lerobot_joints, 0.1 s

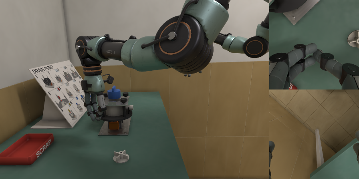R joints 16 8 95 9 -111 -89, 494 -284 175, 0 0 -100, 0 100 0, 126, tips 0 -75 146, 12 74 147, -12 74 147. L joints 14 23 81 23 -96 -3, 488 395 111, 0 0 -100, -100 -1 0, 0, tips 0 6 145, 12 -3 146, -12 -4 146. Torso joints 870. Base. Camera -32 699 349, 71 -66 -24, -69 -72 -3
{"right_j1.pos": 16.2, "right_j2.pos": 8.4, "right_j3.pos": 95.2, "right_j4.pos": 8.7, "right_j5.pos": -111.3, "right_j6.pos": -89.2, "right_grip.pos": 100, "right_thumb_x.pos": 0.0, "right_thumb_y.pos": -74.9, "right_thumb_z.pos": 145.6, "right_index_x.pos": 11.5, "right_index_y.pos": 73.6, "right_index_z.pos": 146.7, "right_middle_x.pos": -11.5, "right_middle_y.pos": 73.6, "right_middle_z.pos": 146.7, "left_j1.pos": 13.8, "left_j2.pos": 23.5, "left_j3.pos": 81.4, "left_j4.pos": 23.2, "left_j5.pos": -95.7, "left_j6.pos": -3.0, "left_grip.pos": 0, "left_thumb_x.pos": 0.0, "left_thumb_y.pos": 6.5, "left_thumb_z.pos": 144.9, "left_index_x.pos": 11.5, "left_index_y.pos": -3.3, "left_index_z.pos": 146.1, "left_middle_x.pos": -11.5, "left_middle_y.pos": -4.3, "left_middle_z.pos": 145.9, "t1.pos": 870.1, "forward.pos": 0.0, "left.pos": 0.0, "turn_left.pos": 0.0}

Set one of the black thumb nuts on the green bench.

{"right_j1.pos": 16.2, "right_j2.pos": 8.5, "right_j3.pos": 95.1, "right_j4.pos": 8.8, "right_j5.pos": -111.2, "right_j6.pos": -89.2, "right_grip.pos": 100, "right_thumb_x.pos": 0.0, "right_thumb_y.pos": -74.9, "right_thumb_z.pos": 145.6, "right_index_x.pos": 11.5, "right_index_y.pos": 73.6, "right_index_z.pos": 146.8, "right_middle_x.pos": -11.5, "right_middle_y.pos": 73.6, "right_middle_z.pos": 146.8, "left_j1.pos": 15.5, "left_j2.pos": 22.7, "left_j3.pos": 82.7, "left_j4.pos": 22.3, "left_j5.pos": -98.5, "left_j6.pos": -2.4, "left_grip.pos": 0, "left_thumb_x.pos": 0.0, "left_thumb_y.pos": 11.0, "left_thumb_z.pos": 144.4, "left_index_x.pos": 11.5, "left_index_y.pos": -8.8, "left_index_z.pos": 146.1, "left_middle_x.pos": -11.5, "left_middle_y.pos": -10.3, "left_middle_z.pos": 146.0, "t1.pos": 870.1, "forward.pos": -0.2, "left.pos": 0.0, "turn_left.pos": 0.0}
